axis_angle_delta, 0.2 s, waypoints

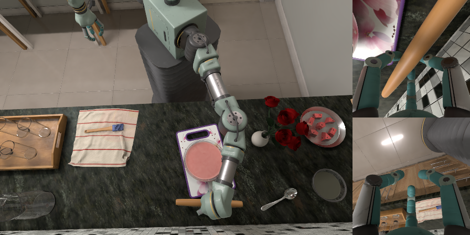R 369 -226 1110, 0 0 -100, -17 99 0, 34, tips 0 -25 147, 21 12 146, -22 13 147. L 364 768 982, 4 6 -100, -42 91 3, 35, tips 0 24 146, 25 -14 147, -21 -12 146. Base. Camera 422 667 1899, -17 -32 -93, -83 56 -4

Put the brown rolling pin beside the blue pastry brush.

right position: 0.0 0.0 0.0; rotation: 0.98 0.18 -0.11 0.1; gripper: 3.3; thumb: 0.0 0.0 0.0; index: 0.0 0.0 0.0; middle: 0.0 0.0 0.0
left position: 2.6 -2.5 2.5; rotation: -0.23 0.68 -0.70 0.1; gripper: 2.0; thumb: 0.1 -0.1 0.0; index: -1.0 0.5 -0.4; middle: 0.3 -0.3 0.0
base: 0.0 0.0 0.0
